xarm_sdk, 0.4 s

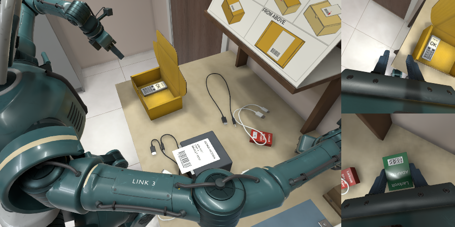R 656 -454 22, 41 22 -88, 47 -88 0, 51. L 373 240 140, 42 2 -91, 6 -100 0, 40. Base. Camera 160 -525 624, 32 58 -75, 83 -56 -8
right.set_servo_cartesian([655.8, -454.2, 22.0, -179.9, -28.1, 28.2])
right.set_gripper_position(392)
left.set_servo_cartesian([372.8, 239.9, 139.5, -180.0, -25.2, 3.3])
left.set_gripper_position(310)
base.move(0.0, 0.0, 0.0)

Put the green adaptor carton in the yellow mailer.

right.set_servo_cartesian([647.0, -445.9, 34.9, -179.9, -28.1, 26.9])
right.set_gripper_position(347)
left.set_servo_cartesian([372.9, 239.9, 139.3, -180.0, -25.2, 3.3])
base.move(0.0, 0.1, 0.0)
